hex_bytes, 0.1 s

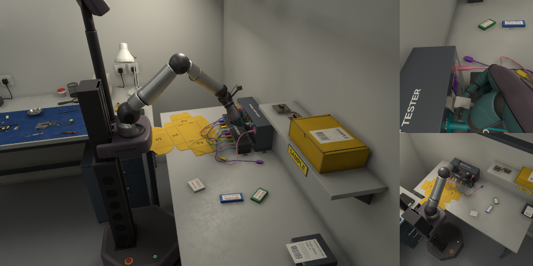R 230 845 1437, 64 76 9, -5 16 -99, 6, tips 15 31 124, 16 60 125, 7 45 62, -10 43 56, -22 42 51. Base. Camera 1819, -2 53 85, 100 4 0

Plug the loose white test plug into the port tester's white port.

8047F97FC8088307FCFFF800800800800800800800800800800800800800800800800800800
